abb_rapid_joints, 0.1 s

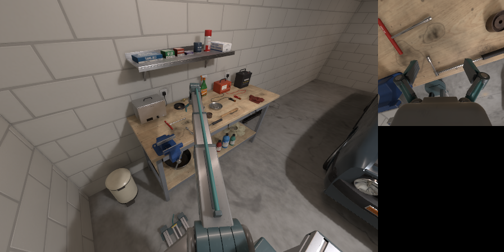R joints 32 97 202 201 3 -86 -12, 822 -465 168, 19 -6 -98, -33 -94 0, 96. Torso joints 690. Base. Camera 25 121 791, 64 -44 -63, -57 -82 0
MoveAbsJ [31.7,97.3,202.0,200.9,2.7,-85.8,-12.1], vmax, fine, tool0;
g_MoveTo 96.0;
Set_torso [690.2];
Set_base [0.0,0.0,0.0];

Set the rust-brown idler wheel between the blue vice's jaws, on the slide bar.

MoveAbsJ [35.7,96.1,217.2,216.0,2.9,-84.6,-13.2], vmax, fine, tool0;
